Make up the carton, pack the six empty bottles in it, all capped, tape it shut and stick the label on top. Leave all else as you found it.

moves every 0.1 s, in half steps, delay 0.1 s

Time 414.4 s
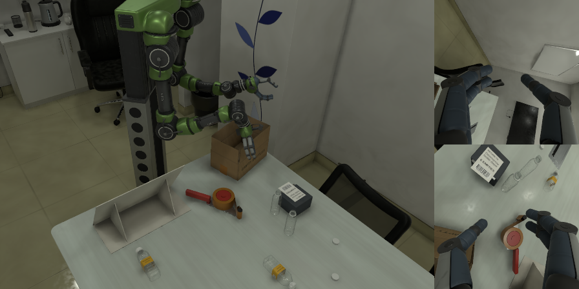C539 R549783579532581451483454413065t500458645i512540647m488540646e449760604 L579751677596526491527404503048t500533645i512468646m488467647e446756725

R501514363465464515500
R495516364468464519500
R490518366470464521500
R484520369472464523500
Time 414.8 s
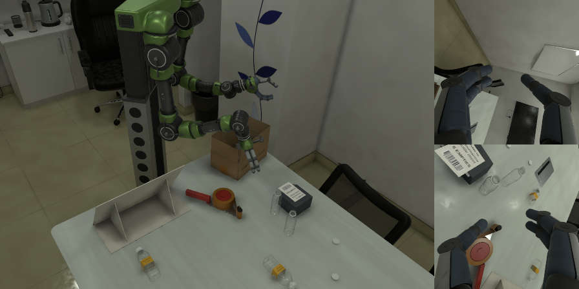C539 R549786557535575444505438422065t500458645i512540647m488540646e453760602 L579751677596526491527404503048t500533645i512468646m488467647e446756725

R479518377478464522500
R482514413484474518500
hold
R495502484
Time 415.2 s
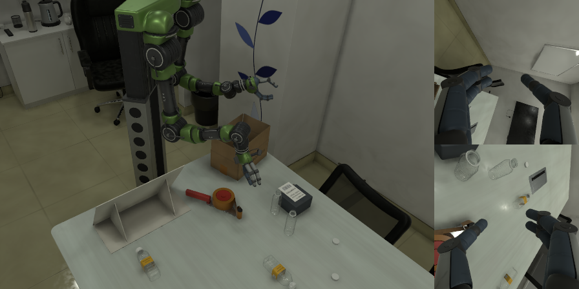C539 R547788541537573442524432431065t500458645i512540647m488540646e456759599 L579751677596526491527404503048t500533645i512468646m488467647e446756725

hold
hold
hold
R489506463497488508500
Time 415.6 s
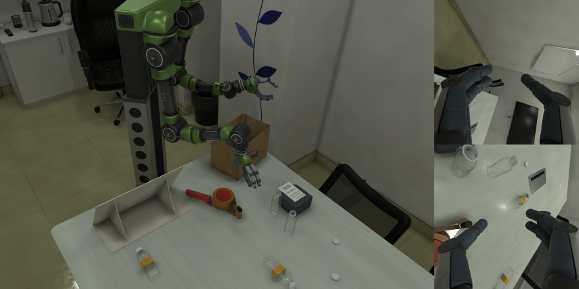C539 R546788540537572442525432431065t500458645i512540647m488540646e457759599 L579751677596526491527404503048t500533645i512468646m488467647e446756725

R477514426494476517500
R462520393490466525500
R453522386490464527500
R443524387493464529500
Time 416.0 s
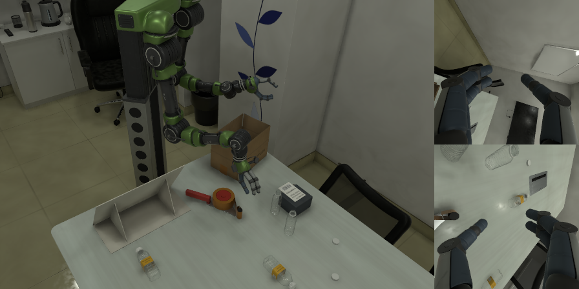C539 R541792524538574445545433441065t500458645i512540647m488540646e460759595 L579751677596526491527404503048t500533645i512468646m488467647e446756725

R438522391497464528500
R430522396499462528500
R424520401501462528500
R417520405502462526500
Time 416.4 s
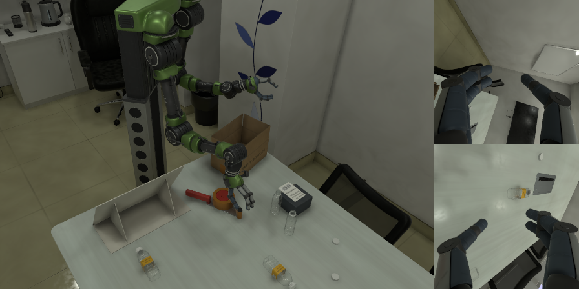C539 R530796507537580452566442453065t500458645i512540647m488540646e463757588 L579751677596526491527404503048t500533645i512468646m488467647e446756725

R411520412504462526500
R406518416506462524500
R402518421508460523500
R397516425508460523500
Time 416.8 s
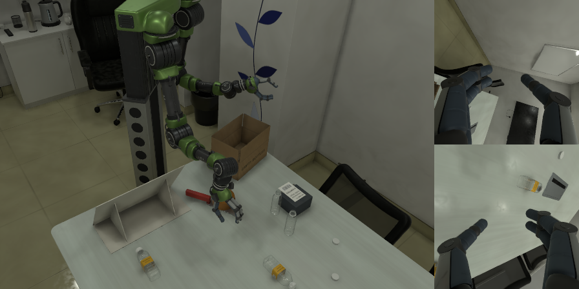C539 R517799495535586462580451465065t500458645i512540647m488540646e463756581 L579751677596526491527404503048t500533645i512468646m488467647e446756725

R391516432508460523500
R384514438508458521500
R380516443508458521500
R375516447510456521500
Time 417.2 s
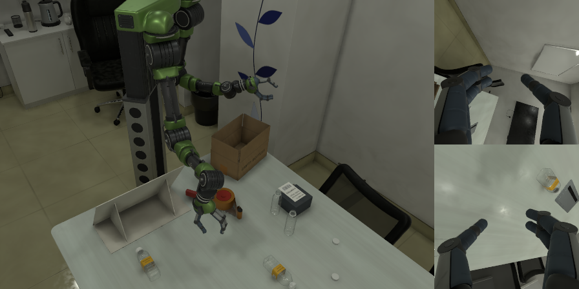C539 R499802485532591474591463483065t500458645i512540647m488540646e461754574 L579751677596526491527404503048t500533645i512468646m488467647e446756725

R371516452510454523500
R367516456508454523500
R364518460508452523500
R362520467506450524500
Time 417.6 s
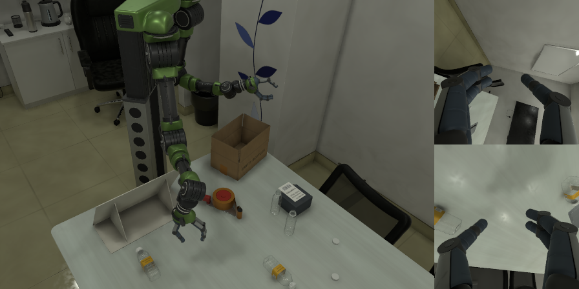C539 R475806476525596489597476509065t500458645i512540647m488540646e458752568 L579751677596526491527404503048t500533645i512468646m488467647e446756725

R359520469506448526500
R357522473505446528500
R355524473505444530500
R355526475503442532500
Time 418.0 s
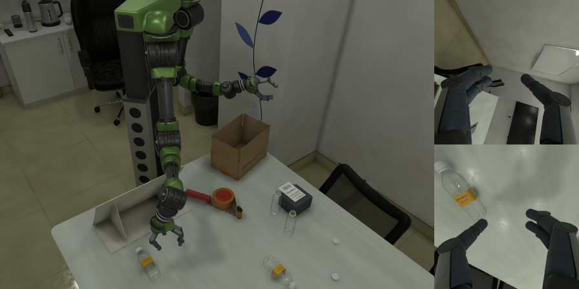C539 R455809472514599497593488534065t500458645i512540647m488540646e453751566 L579751677596526491527404503048t500533645i512468646m488467647e446756725

R363526477501444530500
R400518483500460522500
R445510491499478514500
R480502498
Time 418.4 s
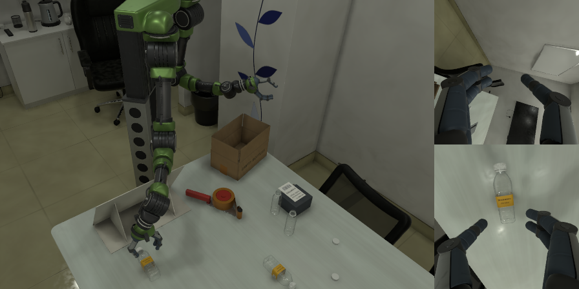C539 R437813469501600500583499556065t500458645i512540647m488540646e449751565 L579751677596526491527404503048t500533645i512468646m488467647e446756725

hold
hold
hold
hold
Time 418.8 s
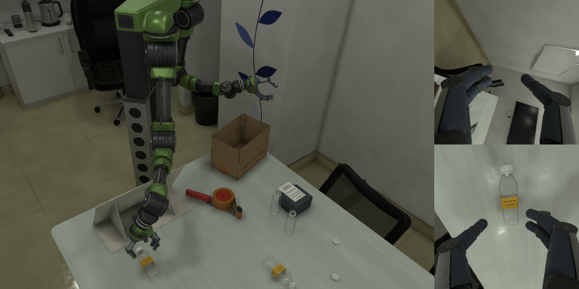C539 R436813469500600500582500557065t500458645i512540647m488540646e449751565 L579751677596526491527404503048t500533645i512468646m488467647e446756725

hold
R500498504
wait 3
R500498502
hold
hold
R500528504
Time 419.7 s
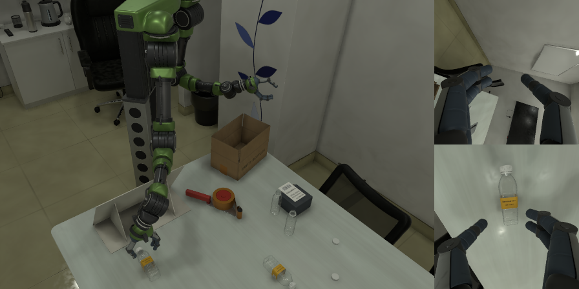C539 R436813469500600500582500557065t500458645i512540647m488540646e449751565 L579751677596526491527404503048t500533645i512468646m488467647e446756725

R501560506
R503588510
R503596508t500504500i500496500m500496500
R503598508t500505500i500495500m500495500
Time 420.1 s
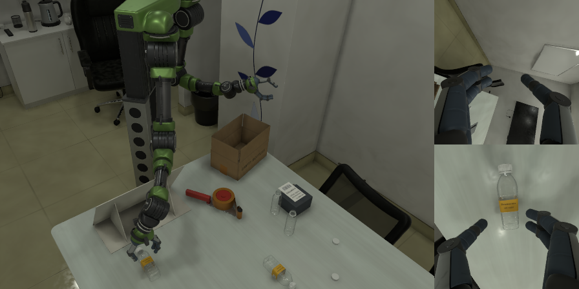C539 R437822470500600500582500557065t500458645i512540647m488540646e449751564 L579751677596526491527404503048t500533645i512468646m488467647e446756725

R501594506t500505500i500495500
R501574506t500505500i500495500m500495500
R500548504t500505500i500495500m500495500
R500522502t500505500i500495500m500495500
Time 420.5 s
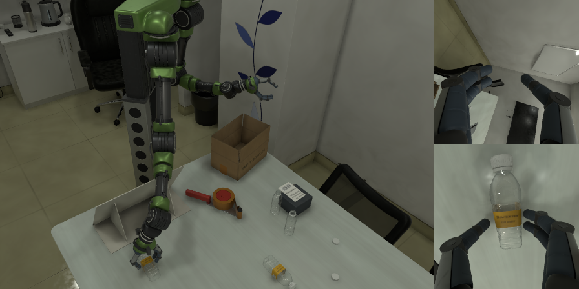C539 R437837470500600500582500557054t500464646i512535647m488535646e449749560 L579751677596526491527404503048t500533645i512468646m488467647e446756725

Rt500505500i500495500m500495500
Rt500505500i500494500m500495500
Rt500505500i500494500m500495500
Rt500502500i500498500m500499500
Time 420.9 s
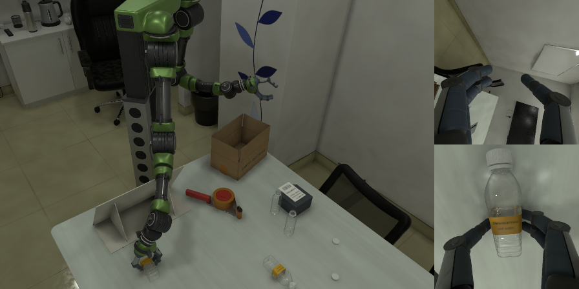C539 R437839470500600500582500557044t500469646i512529647m488530647e449749560 L579751677596526491527404503048t500533645i512468646m488467647e446756725

Rt500506498i500496498m500497499
Rt500510497i500493498m500494498
Rm500493498
Rt500510498i500491499m500492499 L498498502
Rt500509498i500491498
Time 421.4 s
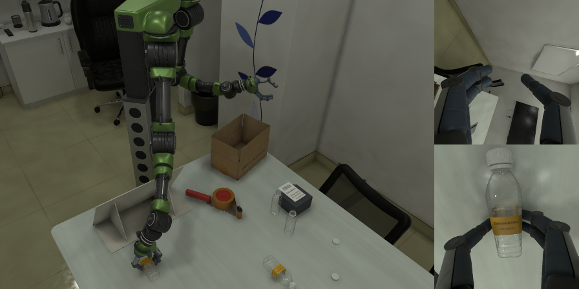C539 R437839470500600500582500557041t500471645i512529647m488529646e449749560 L579751677596526491527404503048t500533645i512468646m488467647e446756725

R498490502
R498478502
R498456502
R498430502
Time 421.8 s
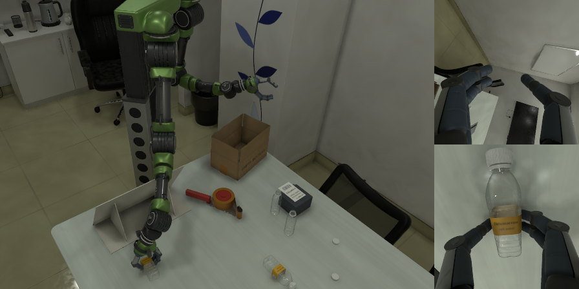C539 R437836470500600500582500557040t500471645i512528646m488528647e449749561 L579751677596526491527404503048t500533645i512468646m488467647e446756725

R521416506501510494500
R559416511503530484500
R600426519504548476500
R622434521503558470500
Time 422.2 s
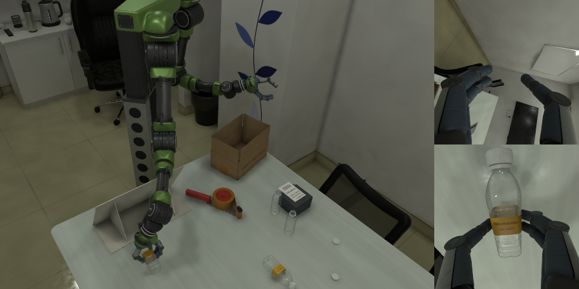C539 R444824472506600500589494546040t500471645i512528646m488528647e451751564 L579751677596526491527404503048t500533645i512468646m488467647e446756725

R631438522501560468500
R633440524501560468500
R631440526499558468500
R629442528497556470500
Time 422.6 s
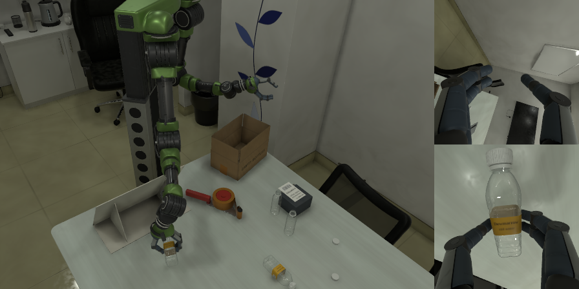C539 R466814475523597495596478515040t500471645i512528646m488528647e455751565 L579751677596526491527404503048t500533645i512468646m488467647e446756725

R626446533495554470500
R622448537495552470500
R618450541495550470500
R615452546495550468500
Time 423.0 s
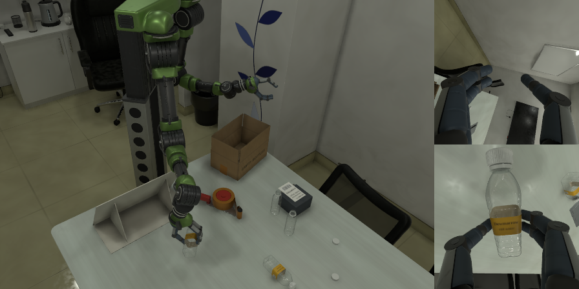C539 R489804480536591482591461485040t500471645i512528646m488528647e458753569 L579751677596526491527404503048t500533645i512468646m488467647e446756725

R609452552495548468500
R604454561495546468500
R601452567497544470500
R595454574497544468500
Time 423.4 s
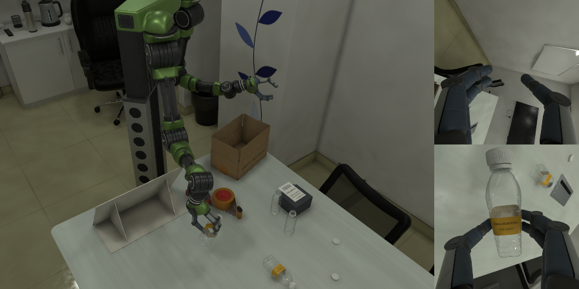C539 R507797489544584468576446464040t500471645i512528646m488528647e460755577 L579751677596526491527404503048t500533645i512468646m488467647e446756725

R590454580499544468500
R584454587501544468500
R579454593505542467500
R574454600507540467500
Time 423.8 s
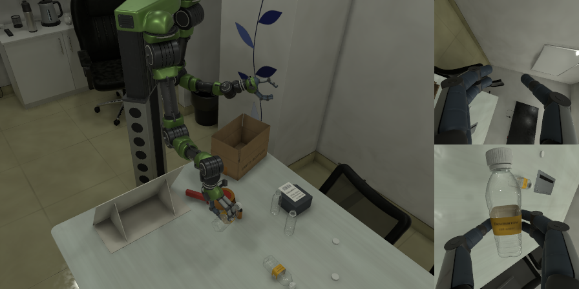C539 R519791500548577458558436449040t500471645i512528646m488528647e459757586 L579751677596526491527404503048t500533645i512468646m488467647e446756725

R568456606509540469500
R563458611513540469500
R555458615517540470500
R549460620521538470500
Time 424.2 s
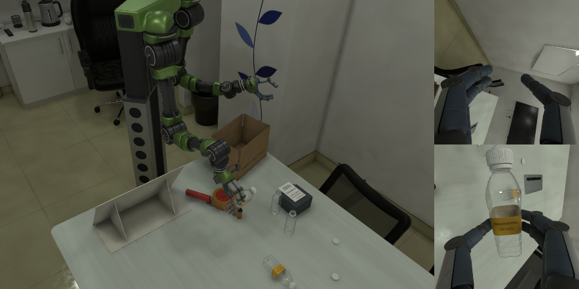C539 R530784518550571451533432435040t500471645i512528646m488528647e455759596 L579751677596526491527404503048t500533645i512468646m488467647e446756725

R544462624523536472500
R538466629528534473500
R533470634530534477500
R527472636534532481500
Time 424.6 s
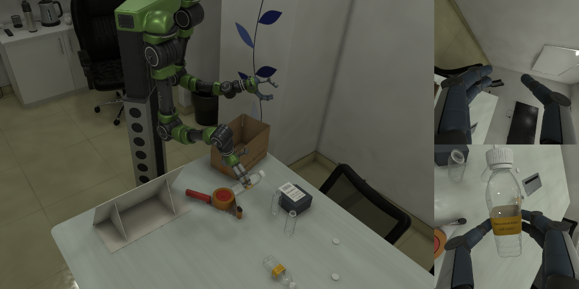C539 R538778538551570450509438422040t500471645i512528646m488528647e449760603 L579751677596526491527404503048t500533645i512468646m488467647e446756725

R523476638537532483500
R517480641541530486500
R515484643543530490500
R511488644544528494500
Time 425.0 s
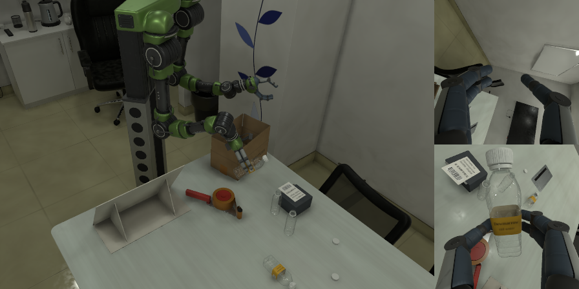C539 R542774564548577458487459410040t500471645i512528646m488528647e443760606 L579751677596526491527404503048t500533645i512468646m488467647e446756725

R508492646546528498500
R506494646546526502500
R504498648547526504500
R500502651547524508500
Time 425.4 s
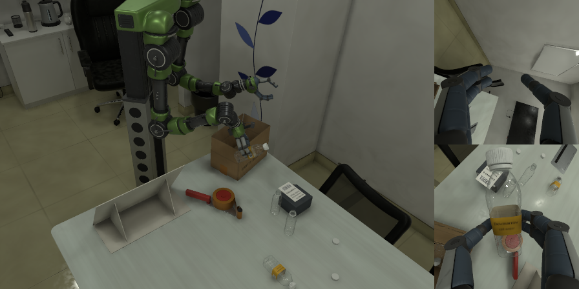C539 R543774585543585470475479406040t500471645i512528646m488528647e440759606 L579751677596526491527404503048t500533645i512468646m488467647e446756725

R498506651547524512500t500508499m500492498
R498506651547524514500
R498508653546524518500
R496512655544524518500
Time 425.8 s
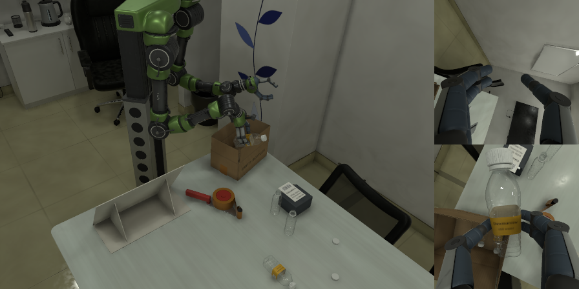C539 R543775613532594490461503408040t500471645i512528646m488528646e439759604 L579751677596526491527404503048t500533645i512468646m488467647e446756725

R496516655544524520500
R495518657542524520500
R495520657542524522500
R495522659542526520500
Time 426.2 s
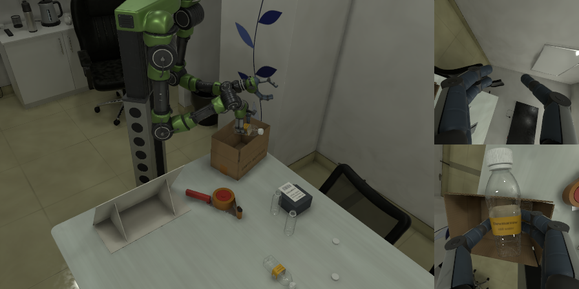C539 R542778638520598509447518417040t500471645i512528646m488528646e442760603 L579751677596526491527404503048t500533645i512468646m488467647e446756725

R494520633536522517500
R496514585
hold
R499500510
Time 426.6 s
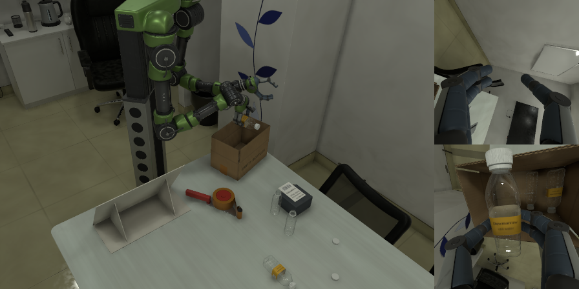C539 R541780653516597519440525424040t500471645i512528646m488528646e445760603 L579751677596526491527404503048t500533645i512468646m488467647e446756725

R498500502502500500500
hold
R500506502t500509498i500494499m500493498
R509540509
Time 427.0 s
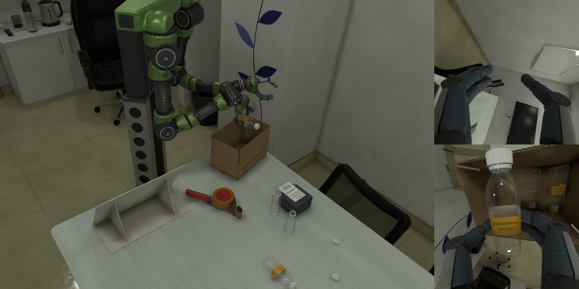C539 R541781653516597520440525424040t500471645i512528646m488528646e445760603 L579751677596526491527404503048t500533645i512468646m488467647e446756725

R516582519
R521614526
R521628528
R521632526
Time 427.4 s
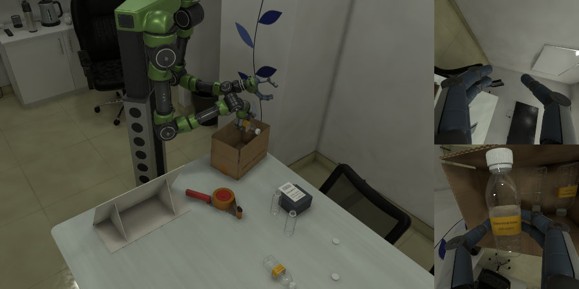C539 R545796656515597520440525424040t500471645i512528646m488528646e445760603 L579751677596526491527404503048t500533645i512468646m488467647e446756725

R519634526
R519634526
R519632526
R519632526
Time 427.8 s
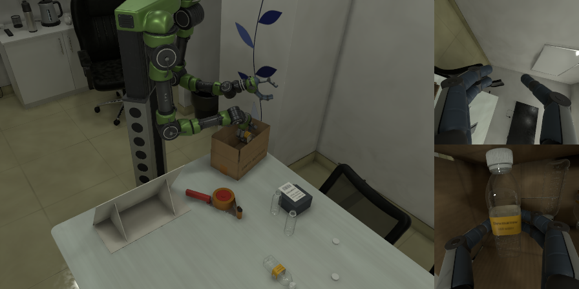C539 R548818661515597520440525424040t500471645i512528646m488528646e449760604 L579751677596526491527404503048t500533645i512468646m488467647e446756725

R516626525
R514598519
R509564513t500507499i500495499m500495499
R503532506t500502500i500498500m500498500
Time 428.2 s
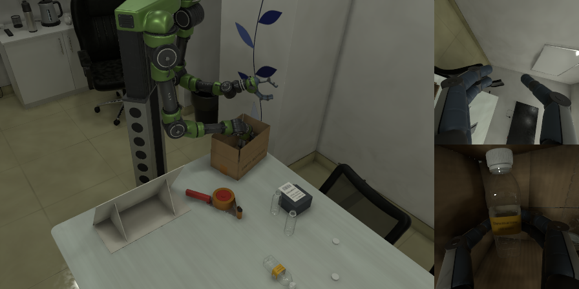C539 R551835664515597520440525424040t500471645i512528646m488528646e456759607 L579751677596526491527404503048t500533645i512468646m488467647e446756725

Rt500499500i500501500m500501500
Rt500498500i500502500m500502500
Rt500497500i500504500m500503500
Rt500496500i500505500m500504500
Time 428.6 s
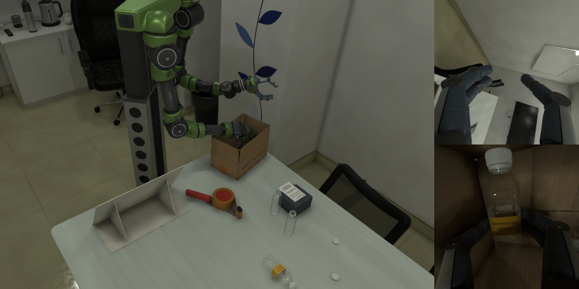C539 R551837665516597520440526424045t500468646i512530647m488530646e457759608 L579751677596526491527404503048t500533645i512468646m488467647e446756725

Rt500495500m500505500
Ri500503500
Rt500496499
hold
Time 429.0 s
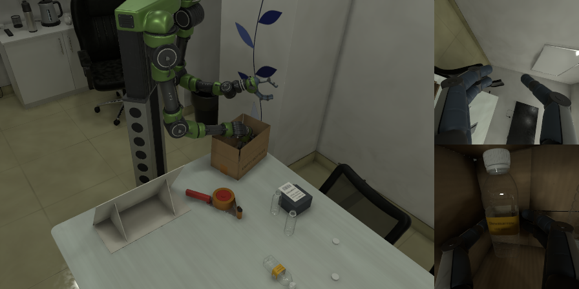C539 R551837665516597520440525424054t500463646i512534647m488535646e457759608 L579751677596526491527404503048t500533645i512468646m488467647e446756725

hold
hold
Rt500500501
Rt500501501
hold
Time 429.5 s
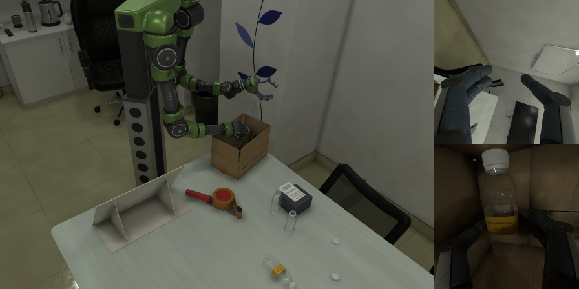C539 R551837665516597520440525424056t500462645i512534647m488535646e457759608 L579751677596526491527404503048t500533645i512468646m488467647e446756725

Rt500502500
hold
hold
hold
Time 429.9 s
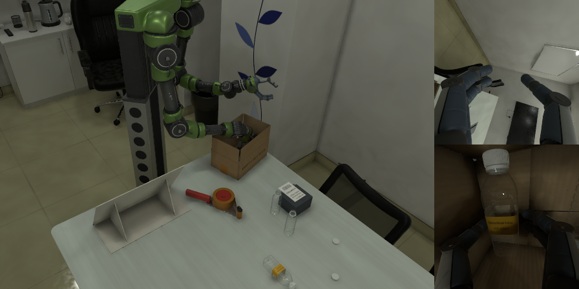C539 R551837665516597520440525424054t500463646i512534647m488535646e457759608 L579751677596526491527404503048t500533645i512468646m488467647e446756725

R498500498
hold
hold
hold
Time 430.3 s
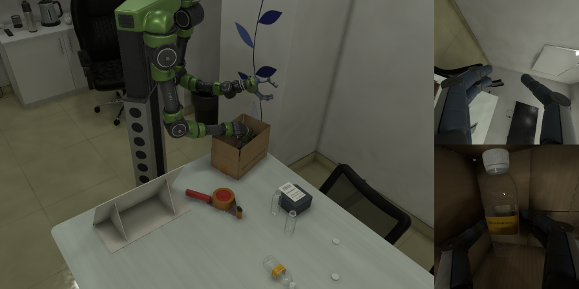C539 R551837664516597520440525424054t500463646i512534647m488535646e457759608 L579751677596526491527404503048t500533645i512468646m488467647e446756725

R493478495
R489452489
R484416483
R482390478
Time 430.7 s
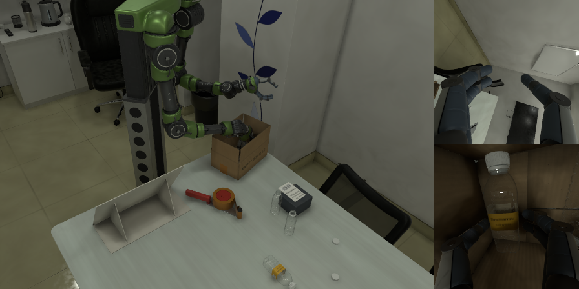C539 R550831663516597520440526424054t500464646i512534647m488535646e454759606 L579751677596526491527404503048t500533645i512468646m488467647e446756725

R477372474
R477364472
R475362470
R477362472
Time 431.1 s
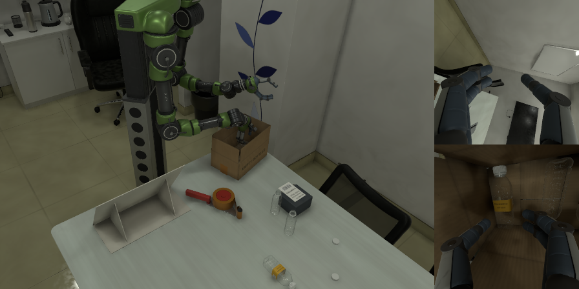C539 R547810659516597520440526424054t500464646i512535647m488535646e447760603 L579751677596526491527404503048t500533645i512468646m488467647e446756725

R477362472
R479366468496496496500 L500498504494498499500
R493378450482478480500 L517492527467490491500
R509394429464456457500 L537486551436482482500
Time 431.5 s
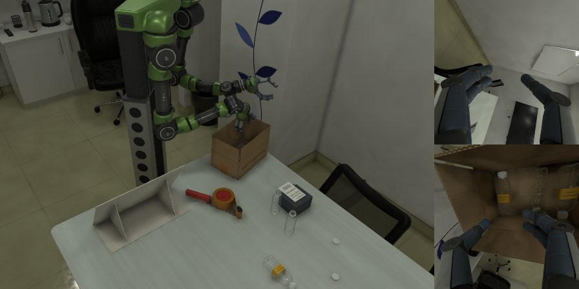C539 R544789654518597518443526422054t500464646i512535647m488535646e444760602 L579751678596525491526404508048t500533645i512468646m488467647e446756725

R526406409448440441500 L551480572413478470500
R533410403442434435500 L558478579402478463500
R537410400440434433500 L556480583400478457500
R537410400438436435500 L556480585399480453500
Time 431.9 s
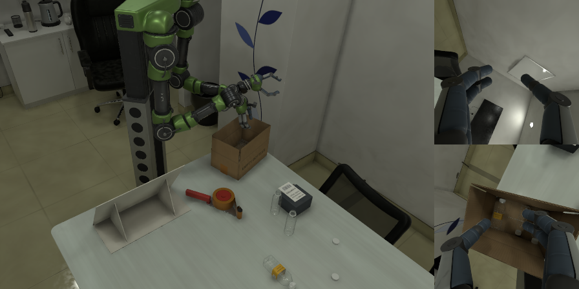C539 R549773638547588502480512403054t500464646i512535647m488535646e442759602 L589747690600504495506418557048t500533645i512468646m488467647e453758719

R537410402436436436500 L554482587401482449500
R537408404434438438500 L556482587402482445500
R535406406434440440500 L556482587404484443500
R532410413437446444500 L554484583411484446500
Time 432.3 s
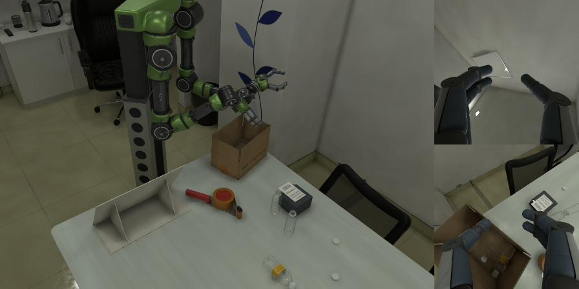C539 R556758622575566495513478403054t500464646i512535647m488535646e441759603 L598744704597476510481462590048t500533645i512468646m488467647e467760713

R523434440454460460500 L538488561436488460500
R511462469474478476500
R503484490489492491500 L503496514
R498494498
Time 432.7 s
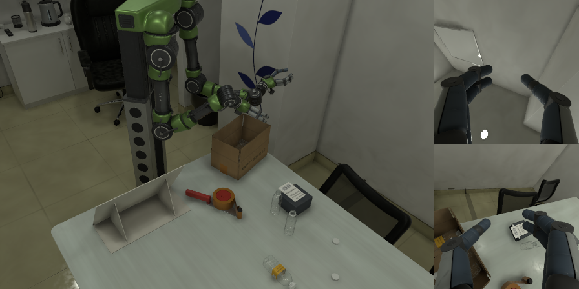C539 R559750614586551498524456414054t500464646i512535647m488535646e442760604 L603742712590464523472492596048t500533645i512468646m488467647e475759710

L496498502498500500500
L498498500
hold
hold
